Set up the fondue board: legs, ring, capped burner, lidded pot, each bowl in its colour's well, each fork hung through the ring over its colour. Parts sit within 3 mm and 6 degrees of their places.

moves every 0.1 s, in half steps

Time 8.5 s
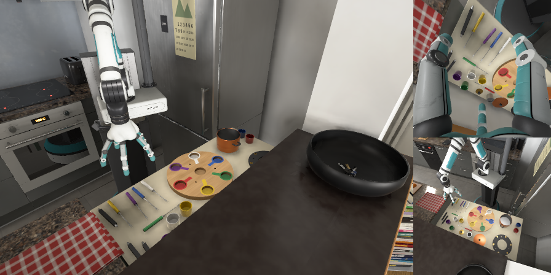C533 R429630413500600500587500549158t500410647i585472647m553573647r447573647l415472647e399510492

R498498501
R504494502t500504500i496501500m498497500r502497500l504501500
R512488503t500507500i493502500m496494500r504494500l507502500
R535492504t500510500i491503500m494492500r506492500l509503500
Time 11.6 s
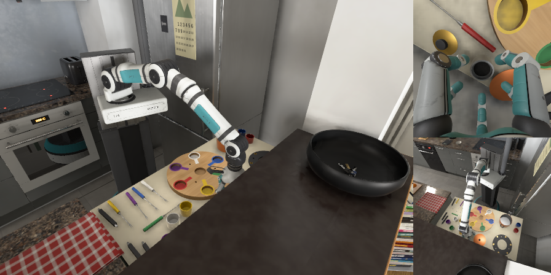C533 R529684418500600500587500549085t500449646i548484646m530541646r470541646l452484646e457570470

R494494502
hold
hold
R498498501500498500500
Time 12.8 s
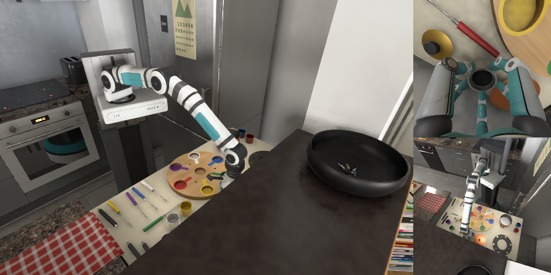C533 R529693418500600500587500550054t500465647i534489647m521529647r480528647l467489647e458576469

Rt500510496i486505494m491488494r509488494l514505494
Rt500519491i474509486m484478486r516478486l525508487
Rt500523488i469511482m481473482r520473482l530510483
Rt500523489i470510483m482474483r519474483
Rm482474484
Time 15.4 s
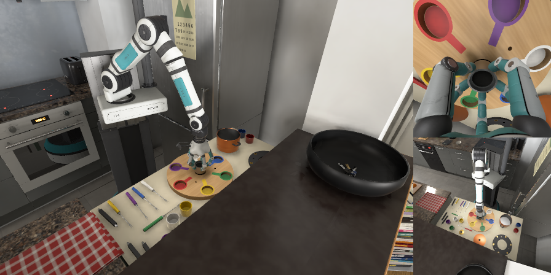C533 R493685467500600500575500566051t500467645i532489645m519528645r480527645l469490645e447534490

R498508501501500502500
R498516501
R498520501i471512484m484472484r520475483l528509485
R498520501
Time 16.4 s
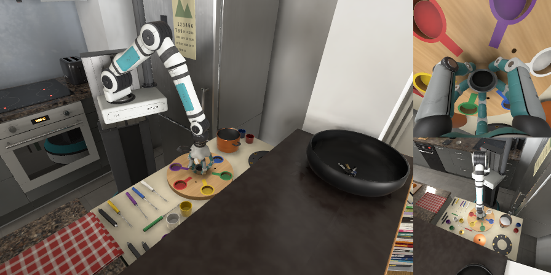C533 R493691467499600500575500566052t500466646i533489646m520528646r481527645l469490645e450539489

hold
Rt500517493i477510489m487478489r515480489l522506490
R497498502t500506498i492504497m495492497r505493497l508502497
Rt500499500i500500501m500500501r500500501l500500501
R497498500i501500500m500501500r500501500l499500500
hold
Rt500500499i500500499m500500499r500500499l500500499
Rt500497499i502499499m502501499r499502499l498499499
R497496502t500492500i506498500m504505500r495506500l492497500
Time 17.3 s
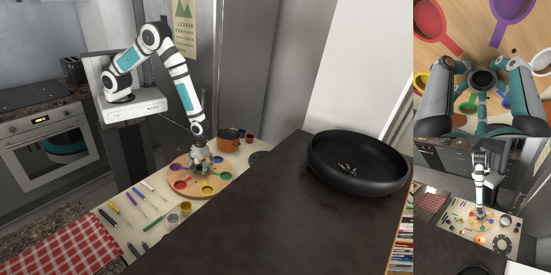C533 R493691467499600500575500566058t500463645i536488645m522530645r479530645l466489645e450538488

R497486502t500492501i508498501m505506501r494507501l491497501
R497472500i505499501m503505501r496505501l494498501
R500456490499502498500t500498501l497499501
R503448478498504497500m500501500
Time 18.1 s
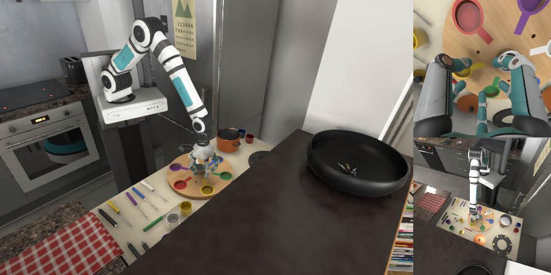C533 R498678447500600500581500559071t500456646i542487646m525536646r475536646l458486646e444535484

R528492393501510502500
R528498393501508502500
R528504393500508500500
R528508393500508500500
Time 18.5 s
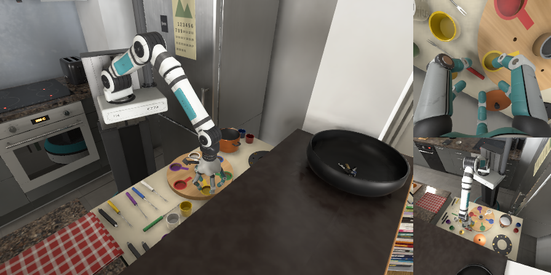C533 R505678423499600501585500553071t500456646i542487646m525536646r475536646l458486646e446546473

R526514394499506498500
R524520398497506500500
R522526412496504498500
R517530433498504497500
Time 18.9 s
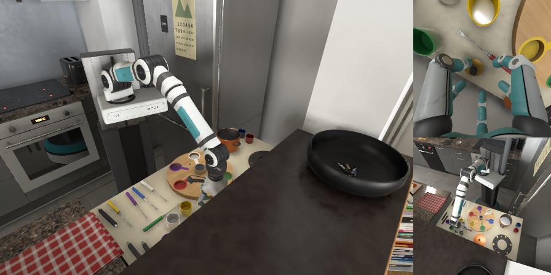C533 R510684402499600501587500550071t500456646i542487646m525536646r475536646l458486646e448564462

R509528458
R503522480
R501512494
hold
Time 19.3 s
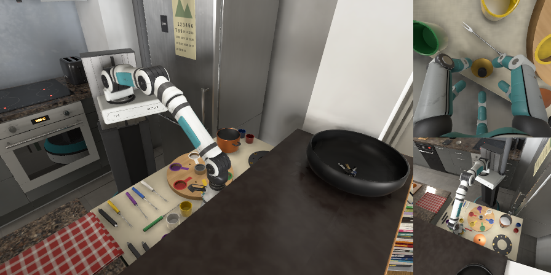C533 R511688397500600501587500549071t500456646i542487646m525536646r475536646l458486646e449573459

hold
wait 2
R500498503t500503500i497501500m498497500r501497500l503501500
R501500502t500507500i494502500m496494500r503495500l506502500
R501504502t500510500i491503500m495492500r505492500l509503500
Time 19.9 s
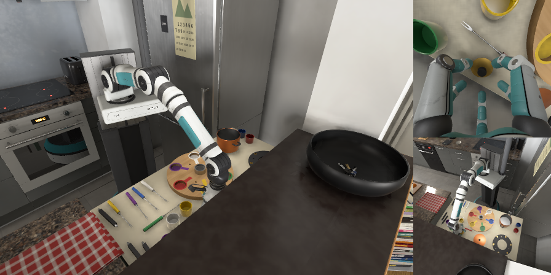C533 R512688398500600500587500549066t500459646i539487646m524533646r476533646l461487646e449573459

R498508501t500511500i489503500m494491500r507491500l511503500
R496510501t500511500i489504500m493491500r507491500l511504500
R496512501t500511500i489504500m493490500r507491500l511504500
R498512501t500511500i489504500m493490500r507491500l511504500
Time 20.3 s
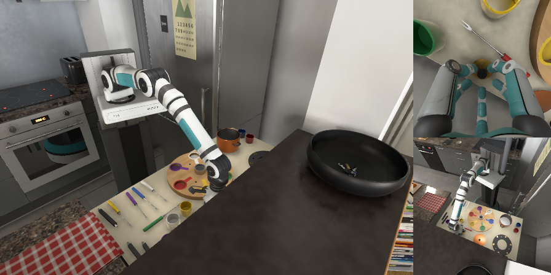C533 R512691398500600500587500549040t500473647i527491647m517523647r483523647l473491647e449575459

R498512501t500511500i489504500m493490500r507490500l511504500
R497510502t500510500i488504500m493490500r507490500l512504500
R496510501t500505500i494502500m497495500r503495500l506502500
R497508500t500500499i495501499m499499499r503495499l505501499
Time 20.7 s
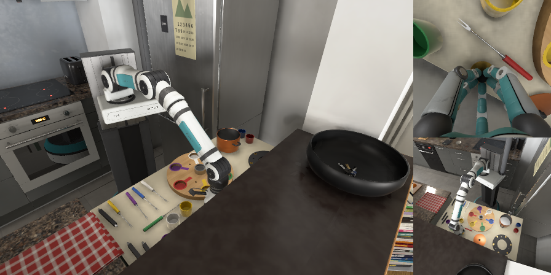C533 R512693398500600500587500549019t500484647i517495648m510514648r490514648l484495648e450577459

R498508501t500509495i487504492m492489492r508490493l512504493
R498506501t500517490i477507484m485480484r514481485l521507485
Rt500522486i470510477m481474478r518476478l528510478
Rt500522485i469511476m481473476r518474476l529510477
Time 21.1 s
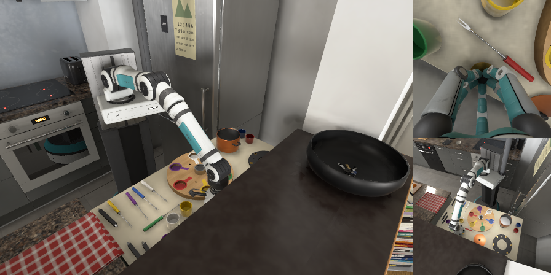C533 R512695398500600500587500549015t500485646i515495646m510513646r491513646l486495646e450579459

Rt500522485i469511475r518474476
Rm481473475
Rl529511477
Ri469512475
R497498502498498501500
R497488502
R496472508t500520487i472511479m483475479r517476479l526510480
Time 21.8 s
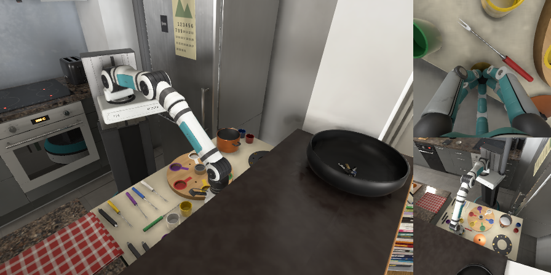C533 R512693398499600500587501550015t500485646i515495646m509513646r491513646l486495646e450578459

R490456527500496500500t500516491i478509485m486479485r513480485l521508486
R482450553500492500500i477509484
R475450581500488500500m486479484
R469454600502484499500t500517490i476510483m485477483r514479483l522509484
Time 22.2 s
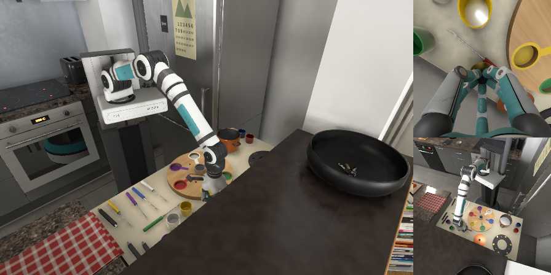C533 R508683412500600499583500556016t500485646i515495646m509513647r491513646l486495646e449560465

R466460609502480499500
R466468612500480500500t500519488i473511480m484475480r516476480l525510481
R465476615501482502500t500521486i471512477m482473477r518474477l528511478
R465480618501482502500t500520487i472512478m483474478r517476479l526511480
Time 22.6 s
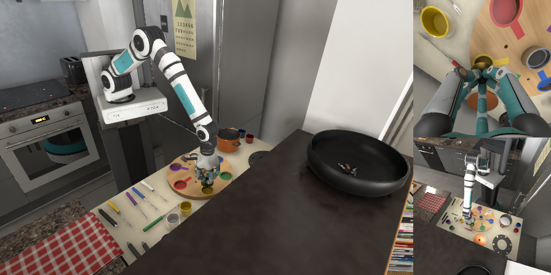C533 R501677437500600499574500568015t500485646i515495646m509513646r491513646l486495646e445541477

R465486618501480502500t500521486i471512477m482473477r518474477l527511479
R465494615503480500500t500520487i472512478m483474478r517475478l526511480
R467504604503482500500t500521487i471512477m482473477r518474477l528511479
R471514589500486500500t500522485i469512475m482471475r518473475l529512477
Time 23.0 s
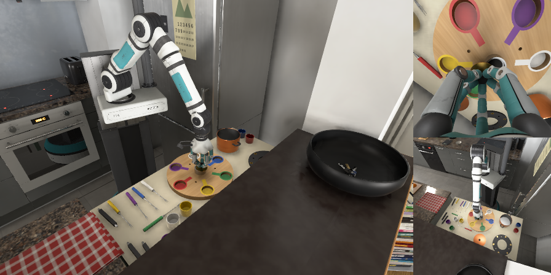C533 R494677461500600500563500578015t500486646i515495646m509513647r491513646l486495646e443531489

R481520559500492500500t500520487i472512478m483474478r517475478l526511480
R490522530503496500500t500515491i478510484m487478484r513480484l520509486
R494514509503498500500
hold
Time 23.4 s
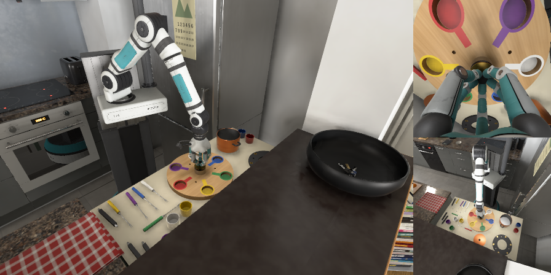C533 R493681467500600500561500580016t500485646i515495646m509513647r491513646l486495646e445532491

hold
hold
R498498501
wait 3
R495496496511500494500
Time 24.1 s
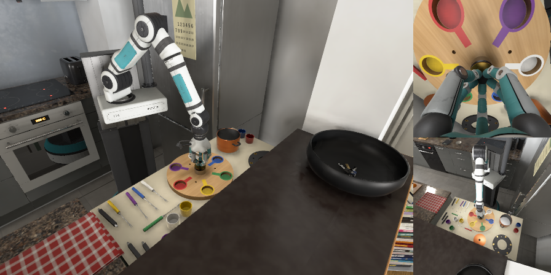C533 R493681467500600501561499579016t500485646i515495646m509513647r491513646l486495646e445532491

R491496492522500489500
R492494489523500488500
R494496492519500489500
Ri478511484m487477483l520510486
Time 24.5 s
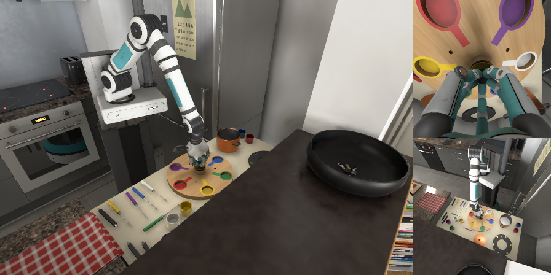C533 R492681465508598516560482578016t500485646i515495646m509513647r491513646l486495646e442532485

hold
R497504502
R497512500
R497510500
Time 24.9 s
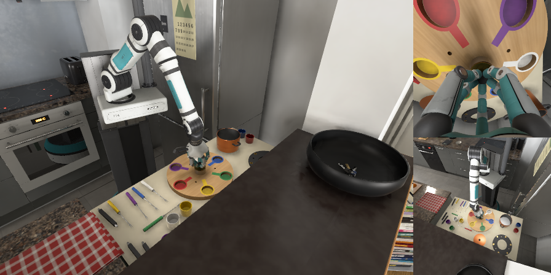C533 R492683466508598517560482578016t500485646i515495646m510513647r491513646l486496646e442533484

hold
hold
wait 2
R498496501t500508496i488506493m493488493r507489493l511505494
Rt500499500i499500500m500499500r500499500l501500500
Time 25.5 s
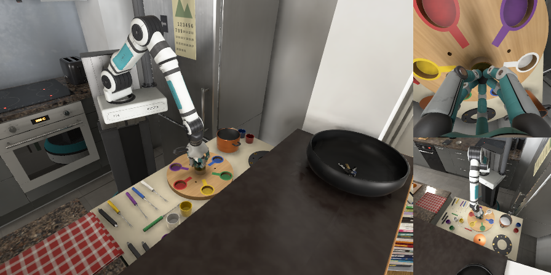C533 R492682466508598516560482578016t500485646i515495647m510514647r491514646l485495646e443533484

Ri501500500m501500500r500501500l499500500
Rm500500499
Rt500500499i500500499m500500499r500500499l500500499
Rt500499499i501500499m500500499r499500499l499500499
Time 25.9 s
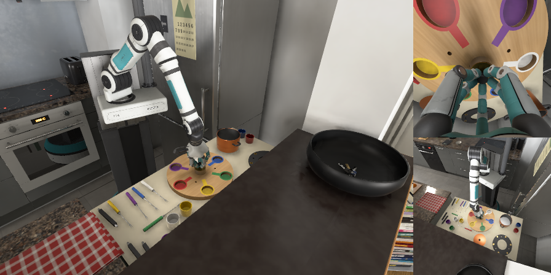C533 R492682466508598516560482578020t500483646i517494647m511515647r490516647l484495647e443533484

Rt500495499i505499499m503503499r497503499l495499499
R497494500t500490500i509497499m505507499r494507499l490497499
R497484500t500488501i510497500m507509500r493509500l489496500
R498470504t500488501i511496501m507509501r493509501l489496501
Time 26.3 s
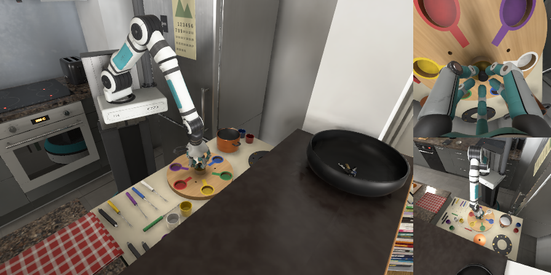C533 R492681465508598516560482578036t500474646i524492646m515521646r485521646l476492645e442532485

R504452512500498500500t500489501i510496501m507509501r493509501l489496501
R515440527500494500500t500489500i511496500m506509500r493509500l489496500
R534442552498490501500t500489500i511496500m506509500r493509500l489496500
R550452578497484502500t500489500i511496500m507510500r493510500l489496500
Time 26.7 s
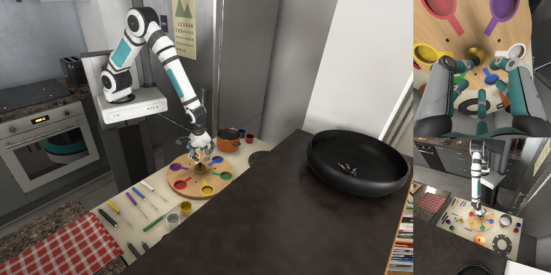C533 R496670472507598516557483581062t500460646i537488647m523531647r477531646l463488646e438526492

R560466592495482504500t500491500i510497500m506508500r494508500l490497500
R563474595494482502500
R564482597496480501500
R564488600496480501500
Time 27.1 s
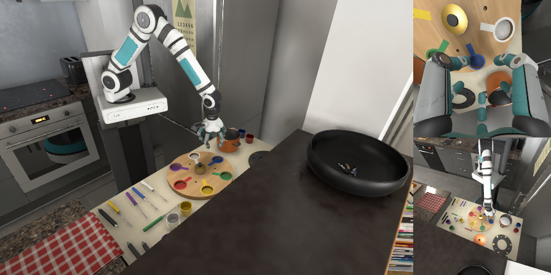C533 R511664493503599512545487589081t500451646i546485647m528539647r471539647l454485646e443526504

R564494600496482501500
R564498600496482501500
R565502599494480499500
R565504599496480498500
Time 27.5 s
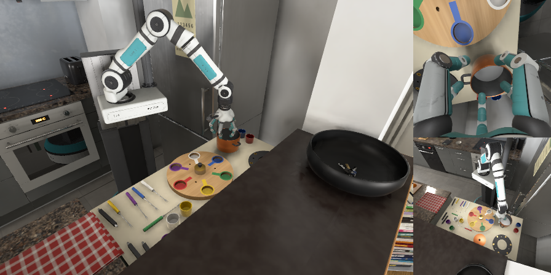C533 R526664515501600508531492595081t500451646i547485647m528539647r471539647l453485646e451531515

R562508598497480500500
R564512597494482499500
R564518597494482499500
R561524596496480498500
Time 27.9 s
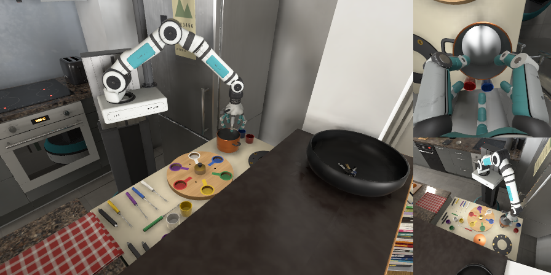C533 R541667536499600504517496599081t500451646i547485647m528539647r471539647l453485646e460542527

R562532594496482498500
R558538589496482498500
R549548576496484498500
R537554557498488497500
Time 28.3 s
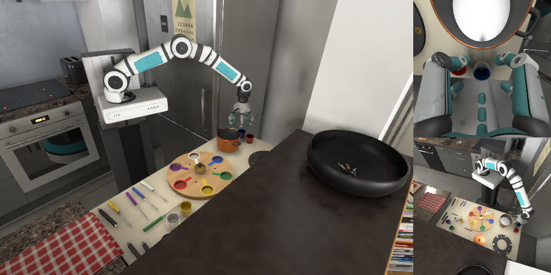C533 R554676556499600500503500600081t500451646i547485647m528539647r471539647l453485646e469560537

R519546533
R507532512
R501516502
R497504500500500500500
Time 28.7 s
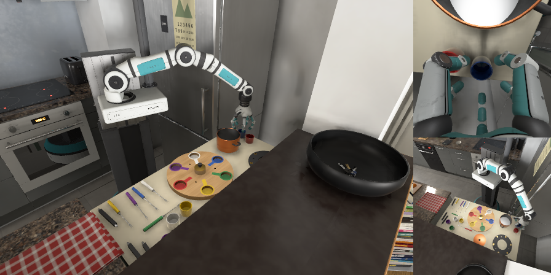C533 R557684560500600500501500600081t500451646i547485647m528539647r471539647l453485646e471569540

R497498500
hold
hold
hold
R499508498t500503500i497501500m498497500r502497500l503501500
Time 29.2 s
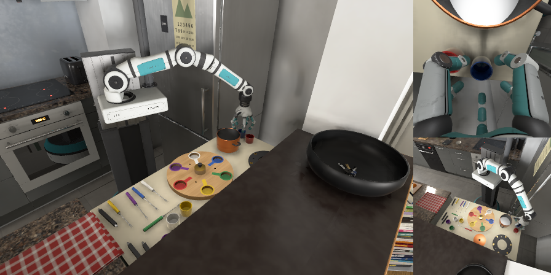C533 R557684560500600500500500600081t500451646i547485647m528539647r471539647l453485646e471569540

R500522497500500497500t500507500i493502500m496494500r504495500l506502500
R499534498t500510500i490503500m494492500r506492500l509503500
R496536498t500511500i489504500m493491500r507491500l511504500
R497528500t500511500i489504500m493490500r507491500l511504500
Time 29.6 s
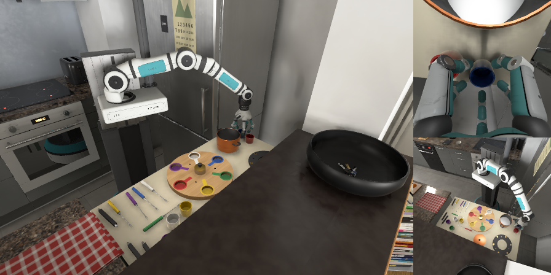C533 R557691560501600500500500600063t500461647i538488647m523532647r476532647l462487646e472574540

R497514500t500511500i489504500m493490500r507490500l511504500
R497504500t500505500i495502500m497495500r503496500l509503500
Rt500501500i499500500m499498500r501499500l501500500
Rt500509496i486504494m491488494r508489494l512504495
